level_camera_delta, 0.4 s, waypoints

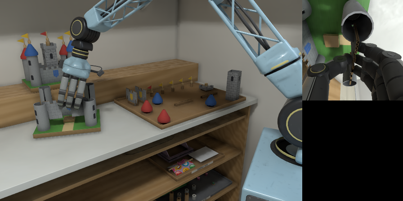R -320 331 917, -28 95 -16, 24 -9 -97, 0, tips 0 -12 176, 30 11 178, 0 10 178, -30 10 178. Camera 455, -1 34 94, 100 2 0

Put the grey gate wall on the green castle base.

R496504500500499501500t500509496i500497499m500494498r500495498
